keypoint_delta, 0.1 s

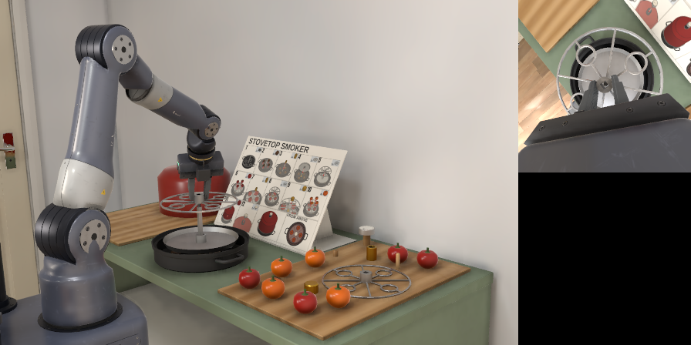R -169 390 1608, -12 90 42, 96 0 28, 27. Base. Camera 562, -1 20 98, 100 3 0

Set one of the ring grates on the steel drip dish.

R500505500510499503489499497 B500500500
